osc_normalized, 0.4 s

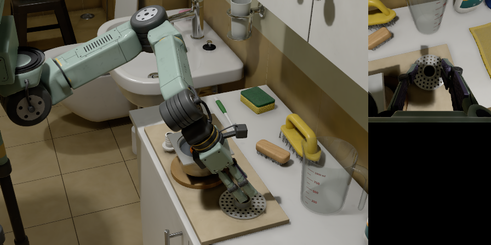R 701 -294 78, 55 -5 -83, -10 -99 -1, 54. Camera 400 -1213 898, 15 81 -56, 98 -19 -1

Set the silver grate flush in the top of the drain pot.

[-0.002, 0.004, -0.080, 0.000, 0.000, 0.000, 0.10]
